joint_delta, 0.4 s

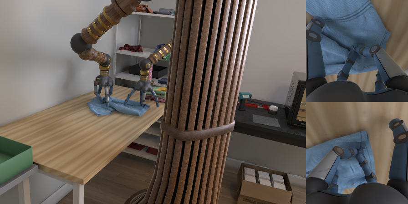R joints 26 68 -130 95 59 -56 -70, 517 -62 811, 0 1 -100, -92 40 0, 0, tips 0 -12 177, 115 0 177, 1 6 174, -116 0 177. L joints 39 50 -100 77 51 -74 -52, 668 165 820, 1 1 -100, 15 99 1, 0, tips 0 11 177, 116 0 177, 0 -7 174, -128 0 172. Torso joints 557. Base. Camera -981 888 1427, 78 -54 -32, -54 -83 9

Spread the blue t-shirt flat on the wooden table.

R499499500503496498505500t500502497i517500491m499500498r482500490 L499500500500500500500500t500499497i516500491m500501498r491500493 B500500500
